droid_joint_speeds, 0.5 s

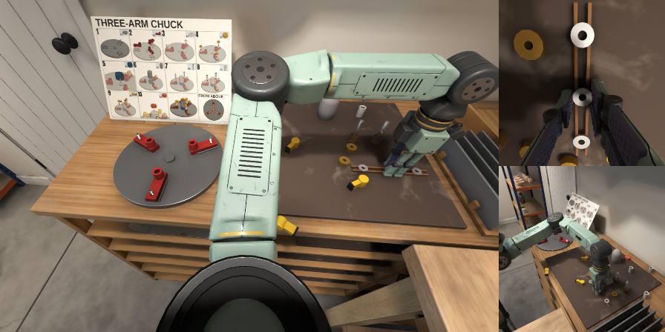R joints 1 106 88 95 74 91 2, 567 -403 897, 0 0 -100, -99 14 0, 21. Torso joints 614. Camera 232 -4 1338, 63 -4 -78, -6 -100 0

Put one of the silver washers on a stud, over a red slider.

[-0.16, 0.06, -0.10, 0.09, -0.08, 0.06, 0.05, 0.89, 0.000]
